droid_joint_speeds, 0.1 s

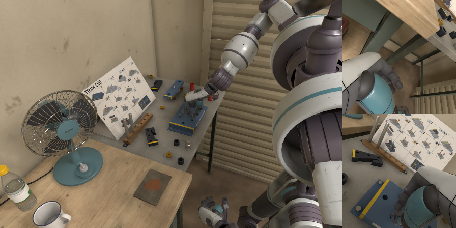R joints -49 100 16 139 11 -52 95, 424 -342 935, 4 0 -100, 100 -4 4, 0, tips 22 45 153, 25 70 156, 9 55 79. L joints -16 49 -39 125 36 -23 77, 221 25 778, -20 -90 -39, -87 -2 49, 40, tips 21 -27 153, 30 -88 155, 6 -88 154. Torso joints 559. Base. Camera 211 596 1695, 26 -74 -62, -95 -31 -4

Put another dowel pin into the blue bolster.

[-0.10, 0.01, 0.02, 0.02, -0.16, -0.05, 0.09, 1.00, 0.000, 0.000, 0.000, 0.000, 0.000, 0.000, 0.000, 0.000, 0.000, 0.00, 0.00, 0.00, 0.00, 0.00, 0.00, 0.00, 0.66, 0.000, 0.000, 0.000, 0.000, 0.000, 0.000, 0.000, 0.000, 0.000, 0.000, 0.000, 0.000, 0.00]
